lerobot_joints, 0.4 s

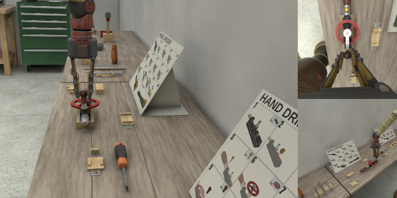R joints -18 5 40 95 -1 40 129, 511 151 907, -2 -2 -100, 94 -35 -1, 24. Torso joints 200. Base. Camera 174 -823 1255, 49 80 -34, 86 -51 4
{"j1.pos": -17.7, "j2.pos": 5.4, "j3.pos": 40.1, "j4.pos": 95.0, "j5.pos": -0.9, "j6.pos": 40.3, "j7.pos": 128.9, "grip.pos": 19, "t1.pos": 199.8, "forward.pos": 0.0, "left.pos": 0.0, "turn_left.pos": 0.0}

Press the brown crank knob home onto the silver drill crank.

{"j1.pos": -17.8, "j2.pos": 6.2, "j3.pos": 40.7, "j4.pos": 94.8, "j5.pos": -1.0, "j6.pos": 39.1, "j7.pos": 129.1, "grip.pos": 0, "t1.pos": 199.8, "forward.pos": 0.0, "left.pos": 0.0, "turn_left.pos": 0.0}
